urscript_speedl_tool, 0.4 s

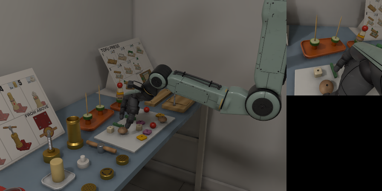R -74 504 1016, -33 93 -13, -35 0 94, 40, tips 20 15 149, 19 96 150, 8 53 90, -13 49 79. Camera 577, 0 36 93, 100 0 0

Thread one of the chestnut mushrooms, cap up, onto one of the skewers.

speedl(in_tool([-0.006, 0.002, 0.067, 0.00, 0.00, 0.00]), a=5)
rq_move(185)
set_thumb([0.000, 0.013, 0.000])
set_index([0.000, -0.017, 0.000])
set_middle([0.000, 0.000, 0.000])
set_ring([0.000, 0.000, 0.000])
